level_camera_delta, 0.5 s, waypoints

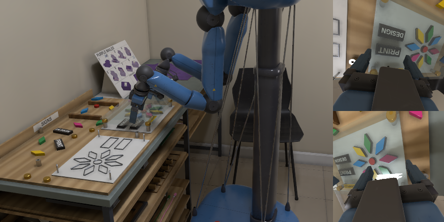R -104 631 1932, -39 91 -11, 31 24 92, 94. L -170 628 1668, -25 91 32, 29 -24 92, 94. Base. Camera 1533, -2 35 94, 100 5 0

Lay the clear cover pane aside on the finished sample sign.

R497504489496498502500 L503506505504501499500 B500500500
